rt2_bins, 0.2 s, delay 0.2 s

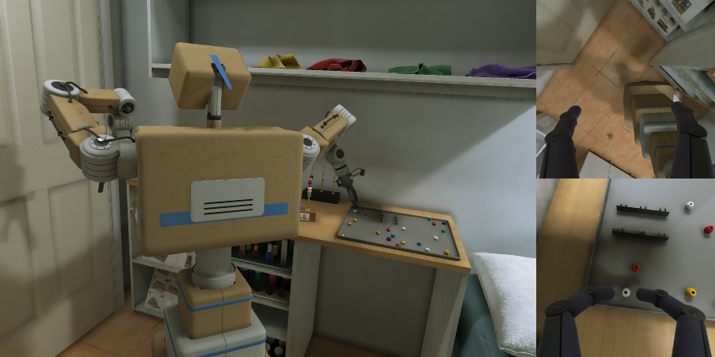R 257 -704 39, -31 -37 -87, -78 63 1, 27, tips 0 -22 130, 0 21 130. L 409 216 137, 0 0 -100, 0 -100 0, 126, tips 0 75 146, 0 -74 147. Base. Camera -936 276 521, 88 -41 -25, -41 -91 5

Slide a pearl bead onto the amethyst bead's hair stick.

0 128 128 127 128 128 128 201 128 128 128 128 128 128 128 128 128 128 128 128 0 128 128 128 128 128 128 128 128 128
